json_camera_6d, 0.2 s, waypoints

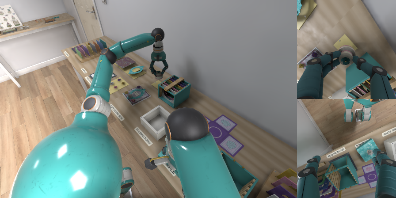R 82 217 421, 7 71 70, -25 -67 70, 126, tips 0 -75 146, 12 74 147, -12 74 147. L 67 -174 944, 7 71 70, 99 3 -14, 27, tips 0 23 145, 12 -21 147, -12 -23 147. Base. Camera 655, -7 -71 -70
{"right": {"position": [0.082, 0.217, 0.421], "rotation": [-0.965, 0.226, -0.135, -0.254, -0.668, 0.700], "gripper": 0.126, "thumb": [0.000, -0.075, 0.146], "index": [0.012, 0.074, 0.147], "middle": [-0.012, 0.074, 0.147]}, "left": {"position": [0.067, -0.174, 0.944], "rotation": [0.121, -0.701, 0.703, 0.990, 0.032, -0.138], "gripper": 0.027, "thumb": [0.000, 0.023, 0.145], "index": [0.012, -0.021, 0.147], "middle": [-0.012, -0.023, 0.147]}, "base": [0.000, 0.000, 0.000]}

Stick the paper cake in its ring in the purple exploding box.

{"right": {"position": [0.082, 0.217, 0.421], "rotation": [-0.965, 0.226, -0.135, -0.254, -0.668, 0.699], "gripper": 0.126, "thumb": [0.000, -0.075, 0.146], "index": [0.012, 0.074, 0.147], "middle": [-0.012, 0.074, 0.147]}, "left": {"position": [0.074, -0.189, 0.902], "rotation": [0.130, -0.701, 0.701, 0.989, 0.040, -0.143], "gripper": 0.013, "thumb": [0.000, 0.012, 0.142], "index": [0.012, -0.014, 0.145], "middle": [-0.012, -0.014, 0.144]}, "base": [0.000, 0.000, 0.000]}
